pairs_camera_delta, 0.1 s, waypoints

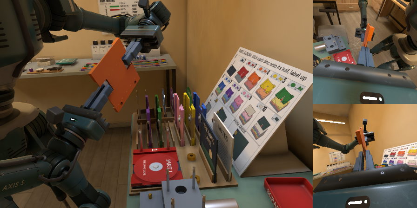R -126 -34 562, 42 -77 48, 86 16 -49, 8. L -81 -119 615, -42 77 -48, -86 -16 49, 0. Base. Camera 421, -5 -92 -39

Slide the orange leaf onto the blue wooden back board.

R: position x=+1 y=-2 z=+1 rotation rx=-0.3 ry=+0.1 rz=-0.1 grip=-7 | L: position x=+1 y=+0 z=+0 rotation rx=-0.1 ry=+0.0 rz=+0.0 | base forward=+0 left=+0 turn_left=+0.0
